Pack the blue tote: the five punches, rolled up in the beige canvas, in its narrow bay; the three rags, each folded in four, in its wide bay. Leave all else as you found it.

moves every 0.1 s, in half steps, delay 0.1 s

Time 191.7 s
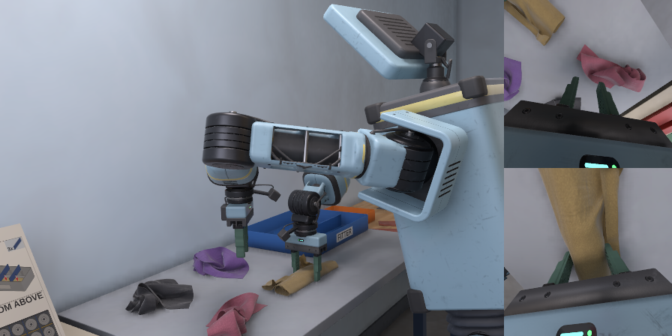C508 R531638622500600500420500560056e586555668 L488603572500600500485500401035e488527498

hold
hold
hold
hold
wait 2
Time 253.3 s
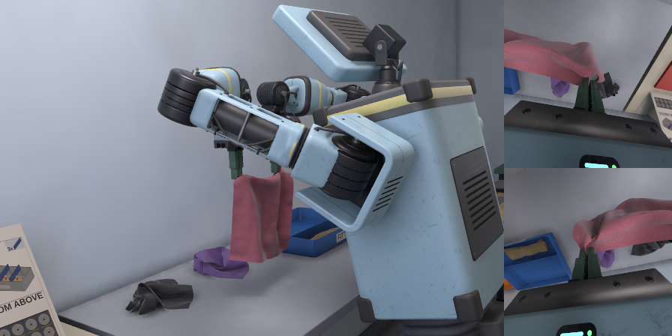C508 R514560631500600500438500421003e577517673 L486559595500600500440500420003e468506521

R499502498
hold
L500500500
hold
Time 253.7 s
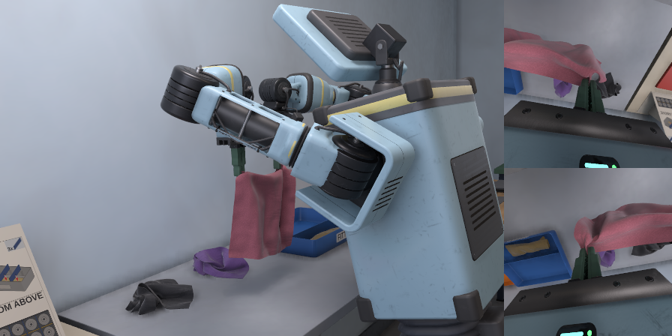C508 R515559631500600501440501420003e578517673 L487558596500600500440500420003e468505522

hold
R500500500 L501502502
hold
L500500500
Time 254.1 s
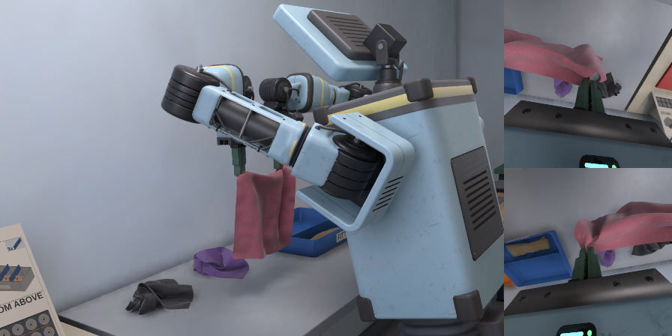C508 R515559632500600501440501420003e578517673 L487558596500600500440500420003e468505522

hold
hold
hold
hold
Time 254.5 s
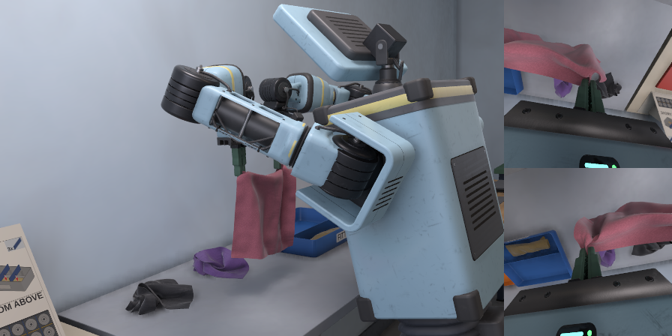C508 R515559632500600501440500420003e578517673 L488558596500600500440500420003e468505522

hold
hold
hold
hold
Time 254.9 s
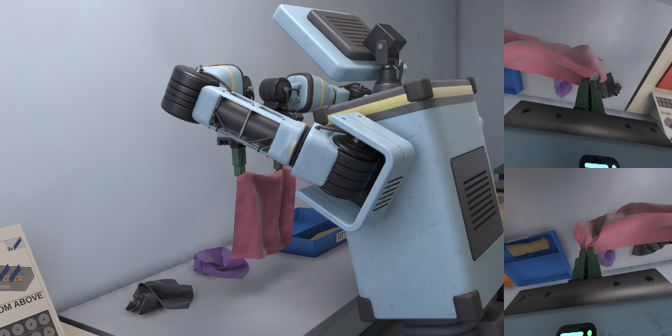C508 R515559632500600501440500420003e578517673 L487558596500600500440500420003e468505522

hold
hold
hold
hold
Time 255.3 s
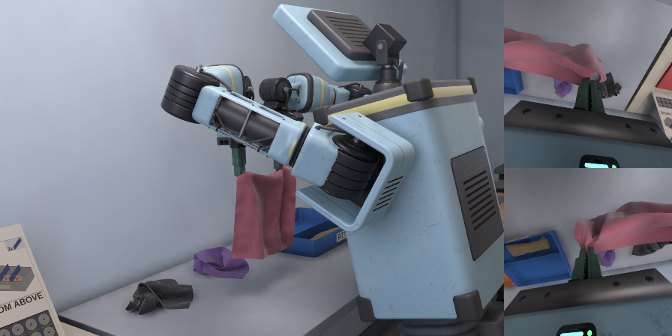C508 R515559632500600501440500420003e578517673 L487558596500600500440500420003e468505522

hold
hold
hold
hold
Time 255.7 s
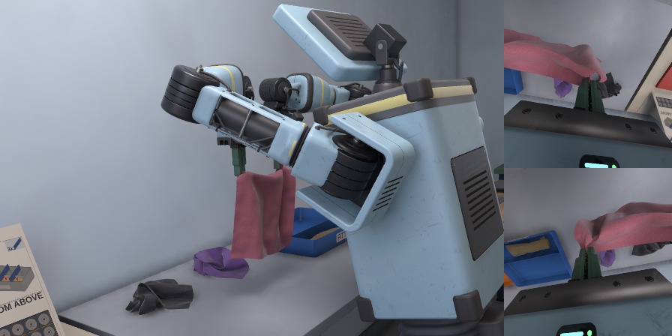C508 R515559632500600501440500420003e578517673 L487558596500600500440500420003e468505522

hold
hold
hold
hold
hold
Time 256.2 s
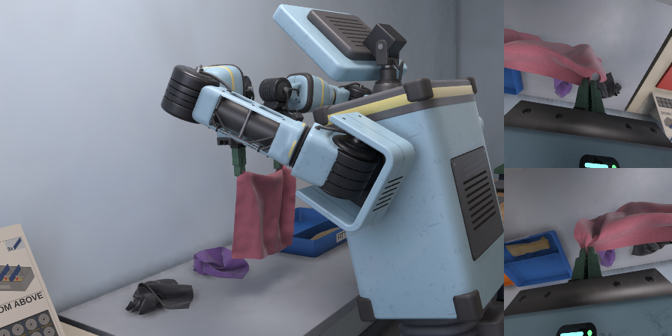C508 R515559632500600501440500420003e578517673 L487558596500600500440500420003e468505522

hold
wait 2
R481502518 L481504515
R462504533 L464506531
R457510536499500498500 L457510536
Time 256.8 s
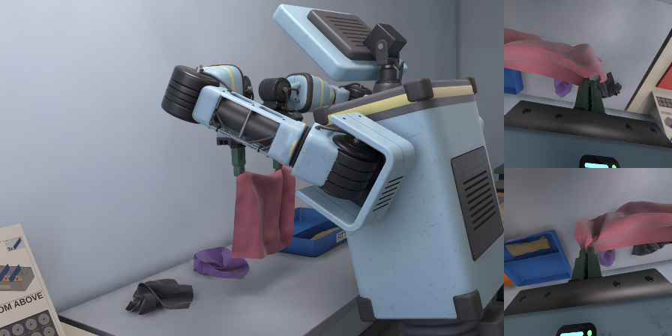C508 R513559633500600501440500420003e577517673 L486558597500600500440500420003e468505523

R464512531 L464512531
R473514524 L472514522501500502500
R478514517 L480516516
R483516514 L486518514
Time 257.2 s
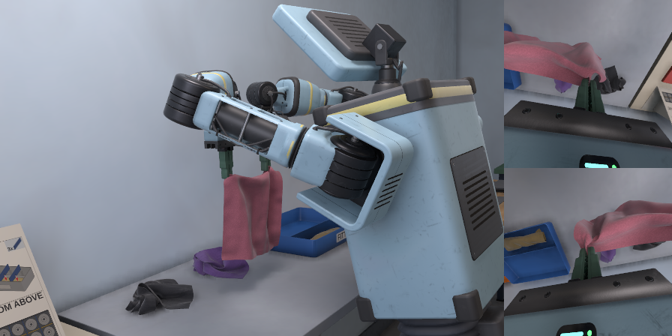C508 R505561640501600500440500420003e574520672 L478561604500600500440500420003e468509528

R486520511 L487522513
R492522509 L492522509
R497522502498500501500 L497524502
R505524496 L503526498
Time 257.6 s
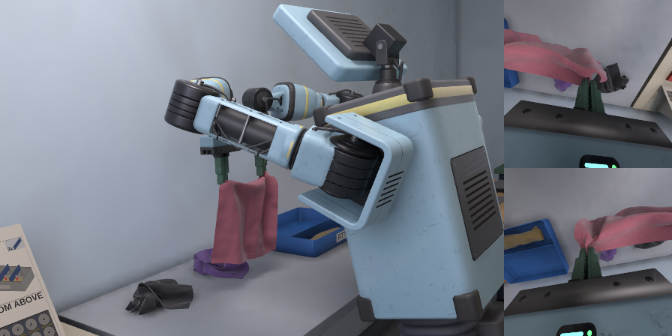C508 R502566642501600500440500420003e572522671 L475565606500600500440500420003e468511530

R511528491 L509528493e495506494
R519532485 L519534485e493506488
R526538482 L527536479e492508486
R531542478 L530540476e492508486
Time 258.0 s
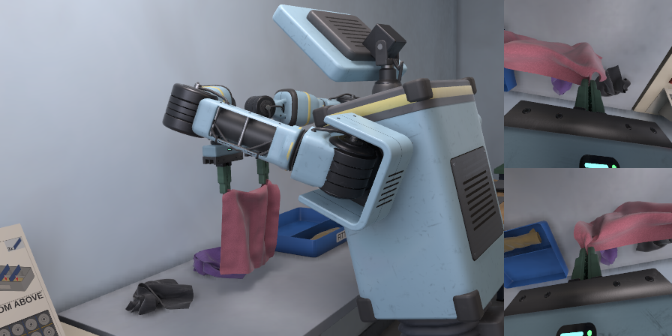C508 R504572641500600500440500420003e574525673 L477572605500600500440500420003e467513529

R534544476e514512512 L533544477
R536546474 L537546473
R539548469 L539550469
R544554465 L544554465
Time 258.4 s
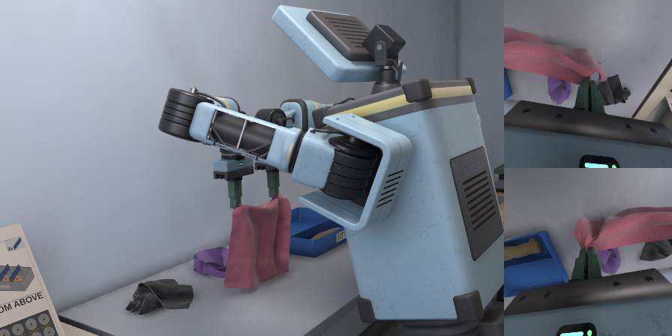C508 R512581635500600500440500420003e577528676 L485581599499600500440499420003e465516526

R548556464 L548556464
R550554466 L550554463
R548550464 L547550463e496514498
R544544465 L542544467e497510500
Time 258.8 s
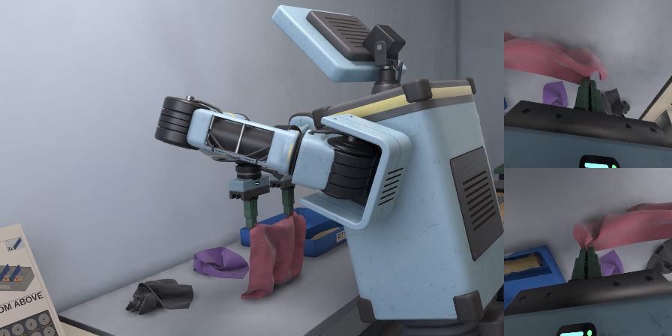C508 R522593628500600500440500420003e580534678 L495593592499600500440499420003e463520525

R541540468 L541542468e498514504
R540540471 L540540471e498516507
R539536472 L539536472e498514507
R539534472 L539534472e499512508
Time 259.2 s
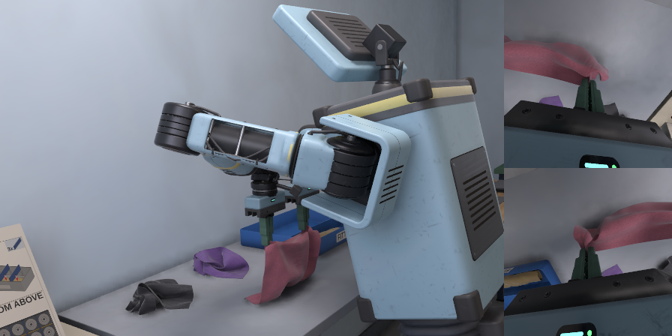C508 R531603621500600500440500420003e581539679 L504603585499600500440500420003e463522525

R539534472 L538534470500502497500e500514510
R535530473 L535530473
R535528473 L535528473
R533524474 L534524476
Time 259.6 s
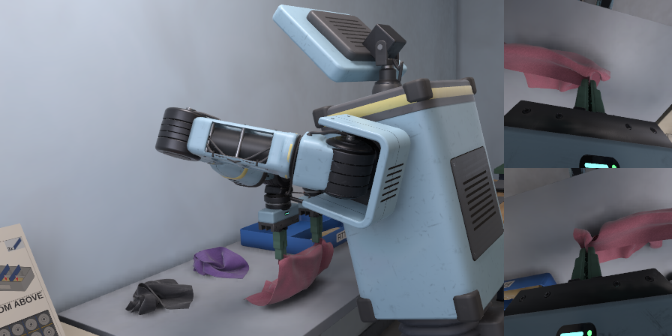C508 R539610615500600500439500420003e580543679 L512610578500600500439500421003e462526528

R531522478 L531522478
R519512488 L519512485
R506504495 L506504495
hold
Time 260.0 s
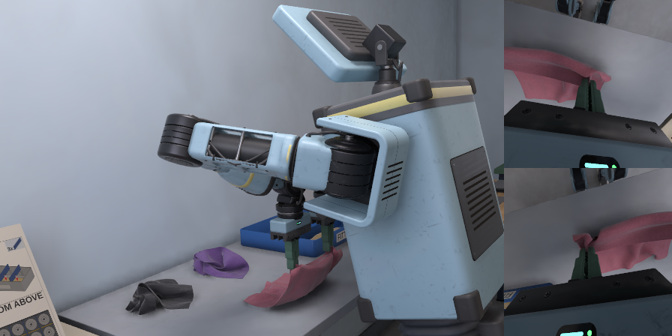C508 R545615610500600500440500420003e579547678 L518614574500600500439500421003e463529530

hold
hold
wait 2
L497500500
hold
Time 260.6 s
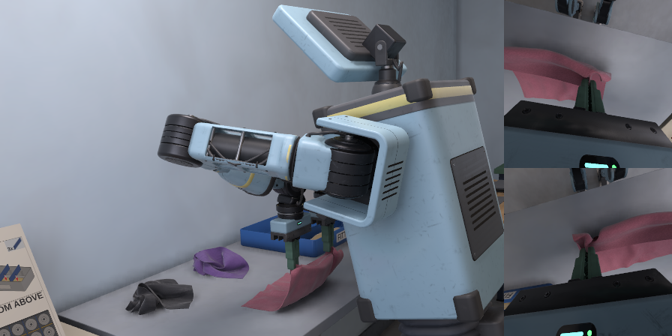C508 R545615610500600500440500420003e579547678 L518615574500600500439500421003e463529530

hold
hold
R484498505500496500500 L490498503500496500500
R466496512500492500500 L477496506498492501500
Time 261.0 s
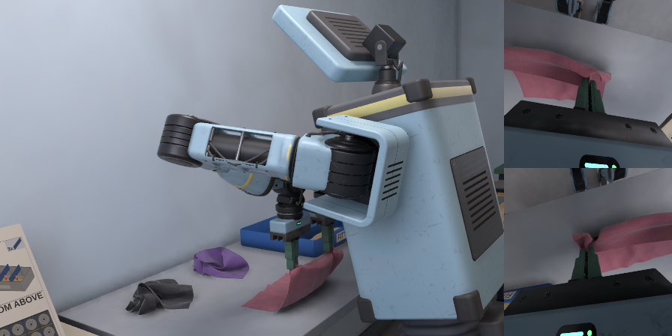C508 R545615610500600500440500420003e579547678 L517614574500600500440500420003e463529530

R460496514500492500500e492486496 L469496509498492501500
R463498514500494500500 L470498511500494500500
R461498515501494502500 L472498509500494500500
R460500514498492501500 L472500509501492502500
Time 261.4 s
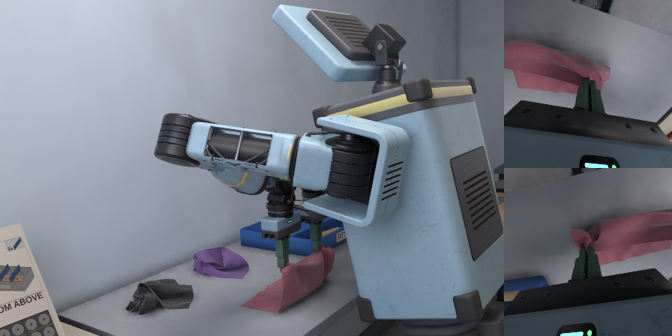C508 R536614613500600500444500417003e577545677 L511614576500600500444500417003e462528527

R460504514498492501500 L467504510501492502500
R460512517500494500500 L466512512500494500500
R458518518501494502500 L469520512500494500500
R460524517501494502500 L469524512500494500500e499510498
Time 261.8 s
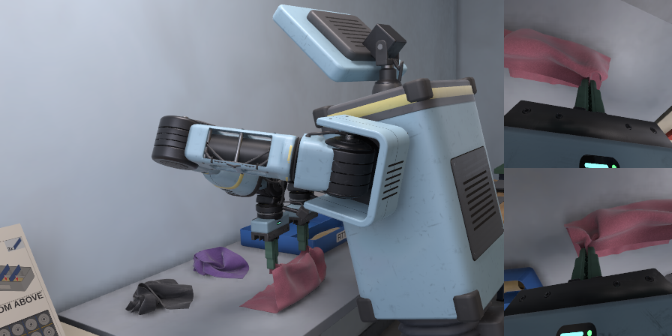C508 R528615617500600499449500414003e575545676 L504615578500600500449500414003e461529524

R464528516500494500500 L469528512500494500500
R467530513500494500500 L471528512500494500500
R470530511 L475528510
R475528510 L479528509
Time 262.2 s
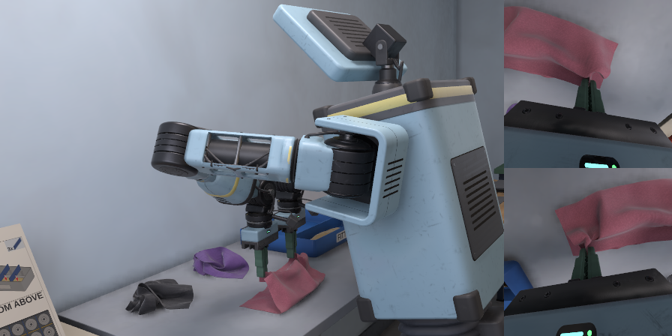C508 R520622620500600500453500412003e572548674 L498621581500600499453499412003e460532524

R477528510 L481530508
R481528508 L482530509
R485530507 L482530509
R488532507 L485530507
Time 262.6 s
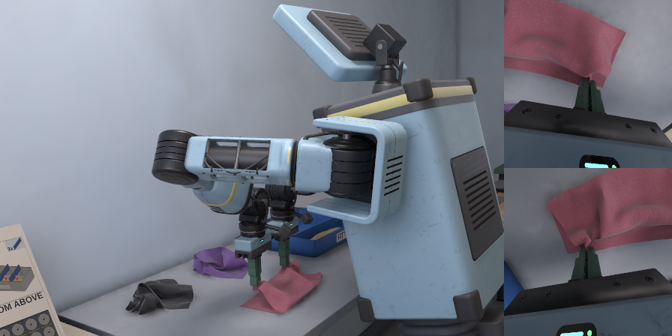C508 R515628622500600500453500412003e570552672 L494628583500600499453499412003e460536524

R492520503 L492518503
L498506501
R500500500
hold
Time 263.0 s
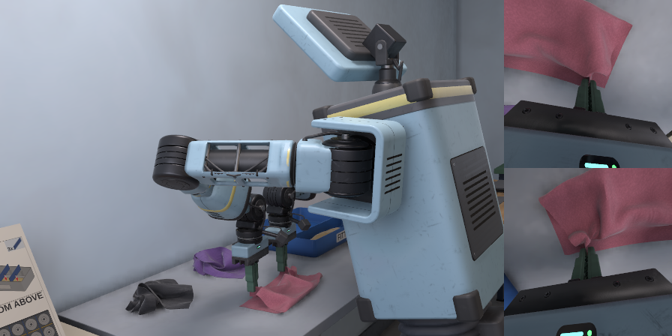C508 R514631623500600500453500412003e569554671 L492631583500600500453499412003e460539525

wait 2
R498506501 L497506502
R495514504500502500500 L492514503500502500500
R494518505 L491520505
R494516505500502500500 L491518505502502499500
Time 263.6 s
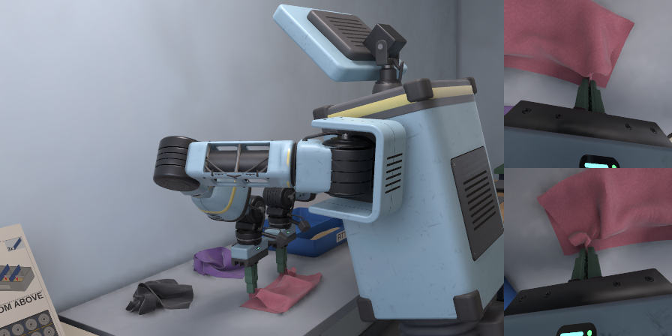C508 R513633623500600500452500412003e569555671 L491633584500600499452499412003e460540525

R494516502 L491518505
R494516502502502499500 L492516503501502502500
R497510502 L497510502
R500504503500500500500
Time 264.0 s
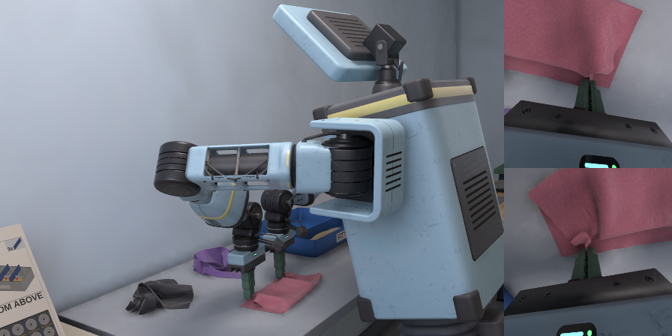C508 R512636624500600500451500413003e568557670 L489637584500600500451500413003e460543525

hold
hold
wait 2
R499500498
hold
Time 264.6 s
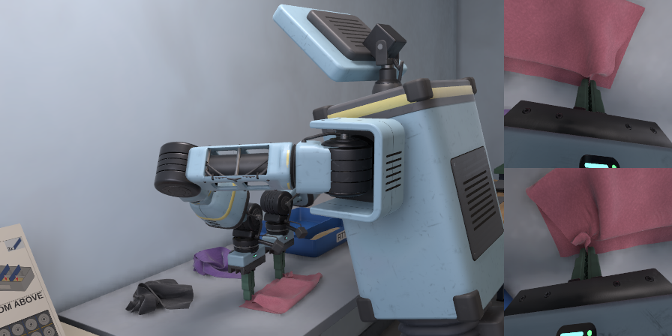C508 R512637624500600500451500413003e568557670 L489637585499600500451500413003e460543526

hold
hold
R505500506500500500509 L496500495499500498510
R507500512500500500520 L494500492499500498516
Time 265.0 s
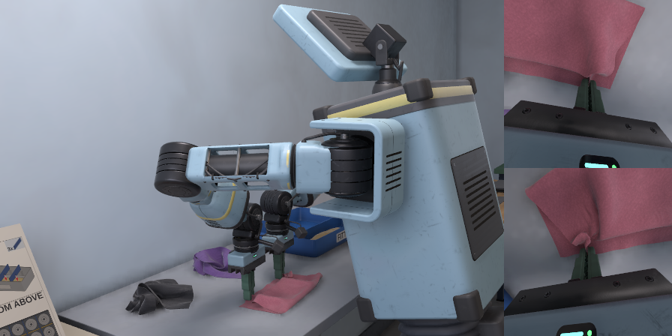C508 R512637624500600500451500413005e568557670 L489637585500600500451500413003e460543526

R507500515 L493500491
R507500512500500500512 L495500491500500500509
R507500512 L494500492
R506500511500500500511 L495500494502500499508
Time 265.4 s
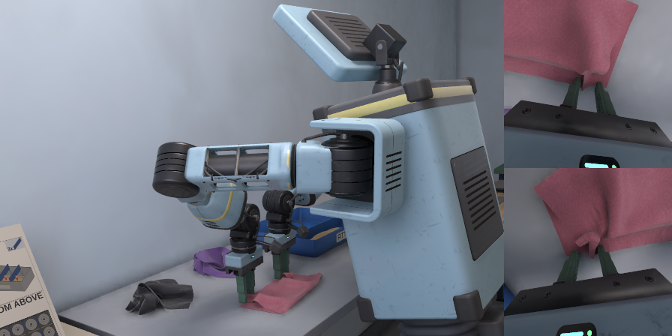C508 R513637627500600500451500413035e570557671 L488637583500600500451500413028e460543524

R503500508 L495500494e499494496
R504500505 L498502494
R502498503 L499498496
R501496502 L499496498500500500505
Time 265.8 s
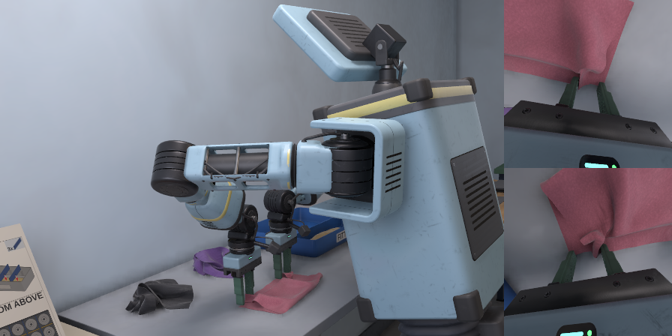C508 R514637629500600500451500413046e572557672 L487637581501600500451501413036e459542522

R500490500 L499490498
R500484500499500498503 L499484498500500500503
R500474500 L499474498
R500464500 L499464498500500500503
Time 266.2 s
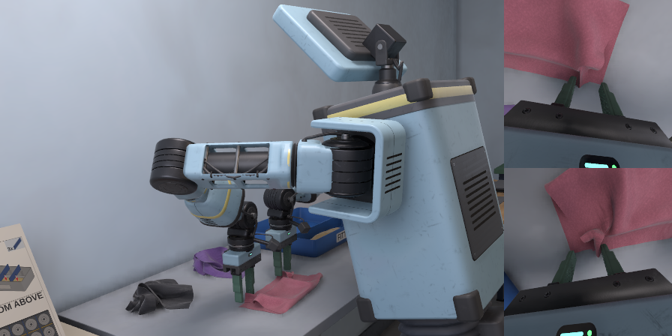C508 R514634629501600500451500413049e572556673 L487634581501600501451501413044e459541521

R501452502e502468506 L499452498
R501444502 L499444498497500500503
R498436501 L499434498
R500434500 L499434498500500500500
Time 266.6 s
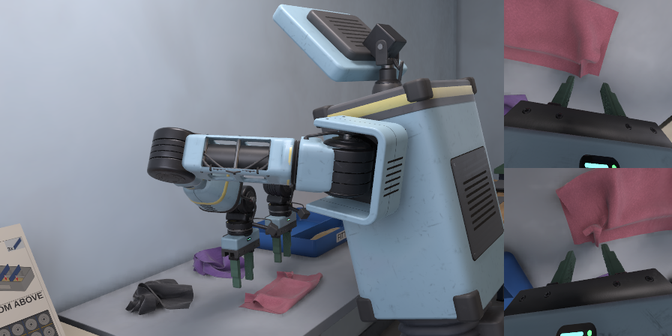C508 R515623629500600500451500413049e573550674 L487623581501600500451500413050e459535519

R499456498 L500456500
R500486500 L502486499
hold
hold
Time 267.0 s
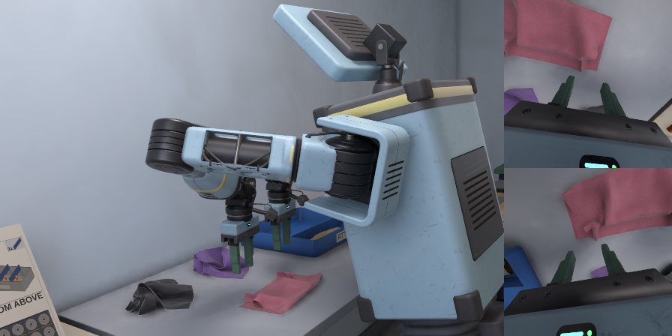C508 R515616629501600499451500413049e574545675 L487616580501600500451500413050e459530516

R494522489501500502491 L506522508500500500492
R490544477501500502482 L513544513500500500484e504520530
R489552476 L514550514
R488546481500500500490 L511544514500500500492
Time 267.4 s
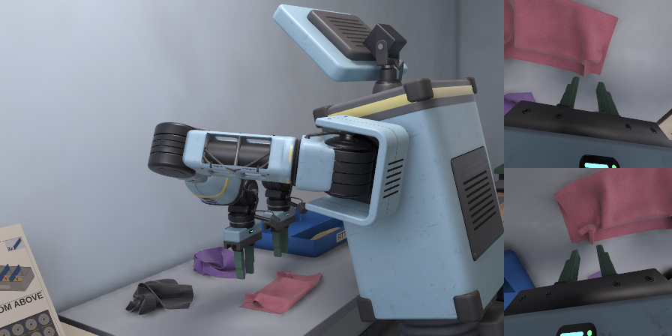C508 R513622626500600500451500413031e571548673 L488622582501600500451500413034e459532519

R493542485 L509542511
R497536490501502502500 L508536507
R498532494 L502532503501500502500
R499526498 L500528500
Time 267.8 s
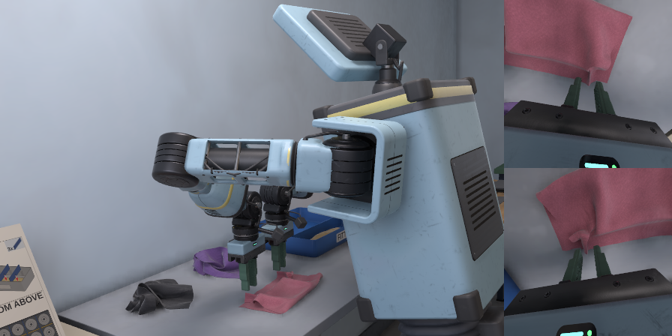C508 R512631623500600501450500413022e568553670 L490630584500600500451500413026e460538524

R500524500 L500526500
R500522500 L501522502
R500518500 L500518500
R500514500 L500514500
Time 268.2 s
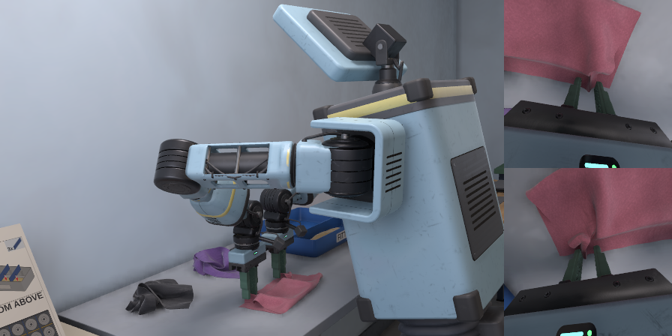C508 R511636623500600501450500413022e567556669 L490636584500600500451500413026e460542526

R500508500 L500508500
hold
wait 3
R500502500 L500502500
L500504500
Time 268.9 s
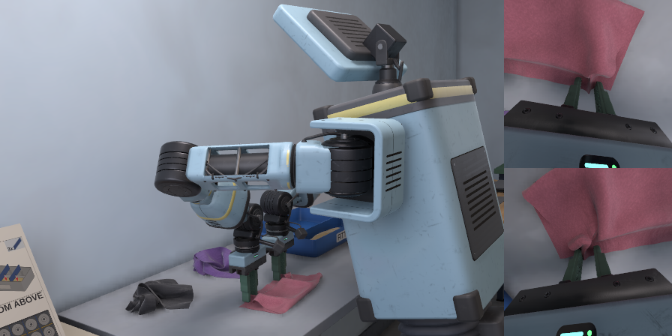C508 R511637623500600501450500413022e567557669 L490637584500600500451500413026e460543526

R500502500
R500502500
hold
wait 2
R500500500500500500508 L500500500500500500505
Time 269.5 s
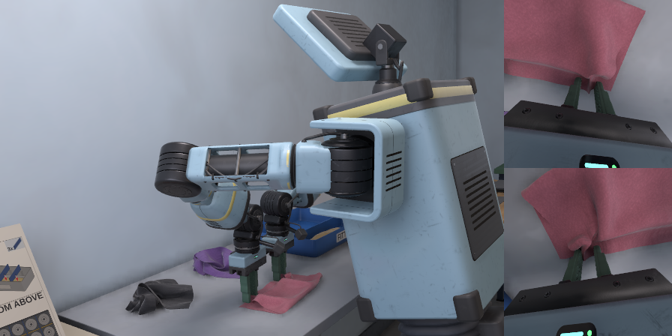C508 R512637623500600501450500413022e567558669 L490638584500600500451500413026e460543526

R502500503 L498502497
R505500509500500500507 L496502495500500500509
R507502512 L497502492
R507502512500500500509 L497504492500500500505
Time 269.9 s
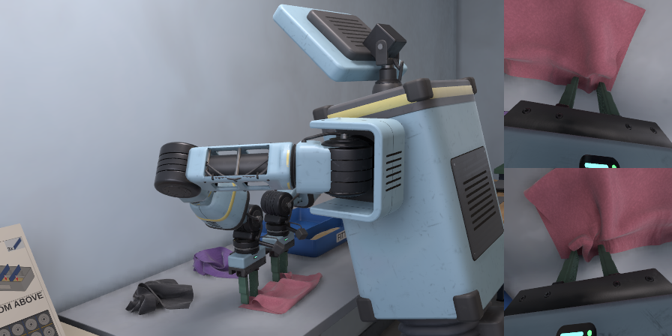C508 R512637624500600501450500413037e568558670 L490638584500600500451500413035e460543525

R506500511 L497504492
R505502509500500500507 L497502492500500500505
R503502508 L497502492
R503502508500500500509 L496504495500500500505
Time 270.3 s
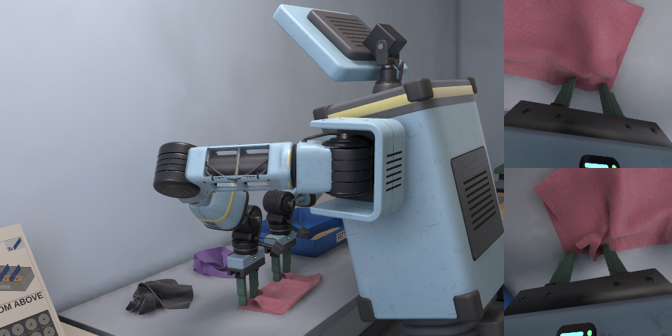C508 R513638626499600500450500413054e570557671 L489638583500600500451500413045e460543524

hold
R501502504 L499502498
R500502503502500499497
hold
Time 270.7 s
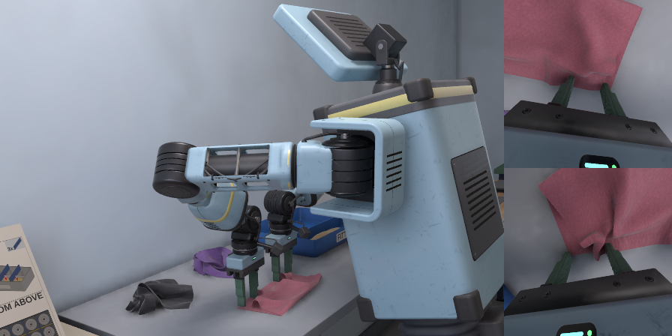C508 R514638627499600500450500413063e571557672 L489638582500600500451500413050e460543523

hold
R501502502500500500500
hold
hold
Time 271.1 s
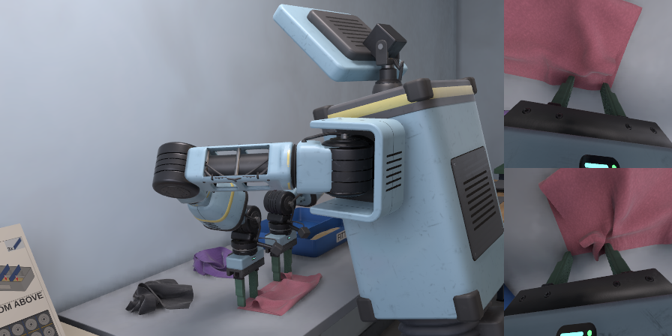C508 R514638627499600500450500413060e571557672 L489638582500600500451500413050e460543523

R500498500 L499500498
R500482500502500499503 L500484497
R500464500 L500466497
R500456500 L499454498
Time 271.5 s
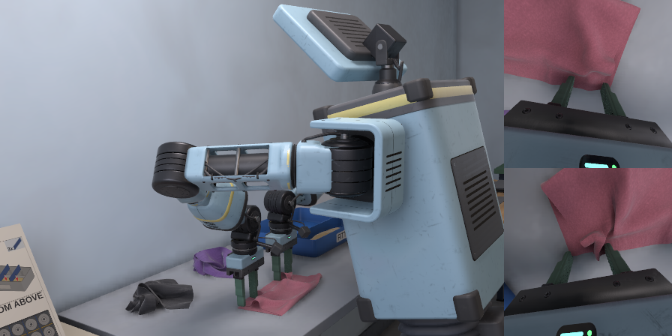C508 R514636627500600500450500413060e571557672 L489637582500600500451500413050e459542523

R500456500 L500454497
R500456500 L500454500497500500500
R500456500 L499456498
R500458503 L499456498
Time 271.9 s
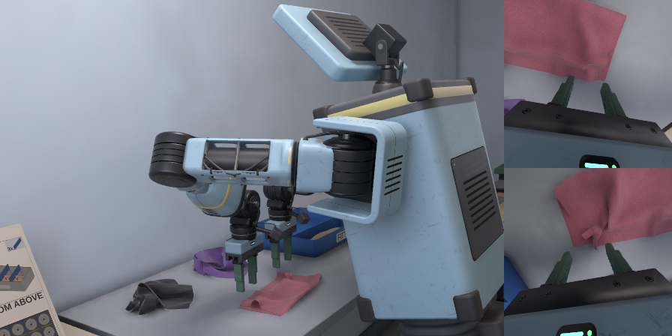C508 R514626627500600500450500413063e572551673 L489627581500600500451500413050e459536520

R500460500499498498500 L500458497
R500474500 L502474499
hold
hold
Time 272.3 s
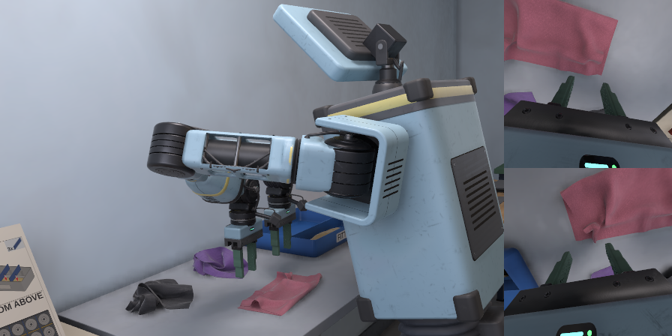C508 R514618627500600500451500413063e573547674 L489619581500600499451499413050e459532518

hold
R501522502501500502484 L500514500500500500497
R505544503501500502468 L501526502
R507552505 L501532502502500499496e500512510
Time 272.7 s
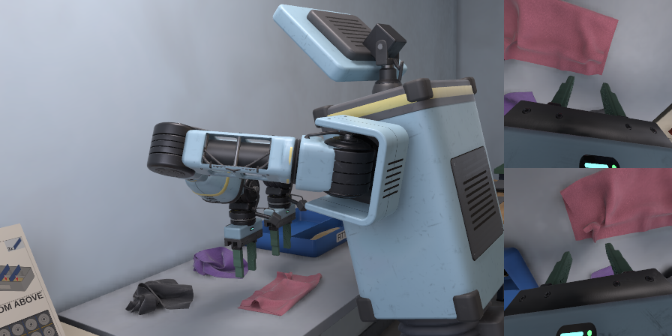C508 R514620628500600500451500413061e573548674 L489620581500600499451499413049e459533518

R505546506500500500469 L501530502503500500496e501510507
R504540502 L500528500
R503532500500502500483 L500526500500500500497
R502526499 L500526500
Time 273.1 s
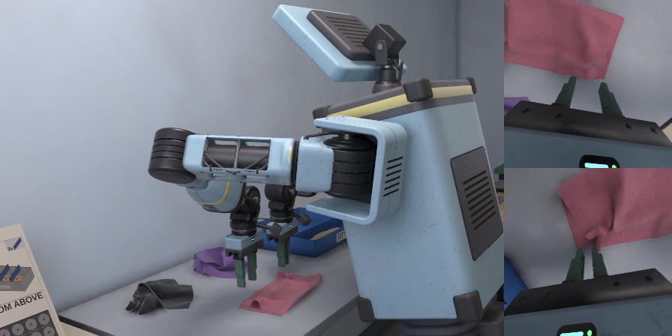C508 R515630629500600500451500413015e573554674 L489626581500600500451500413043e459536520

R500518500 L500526500
R498510494 L500524500
R494506489 L502522499
R490504485 L500520500
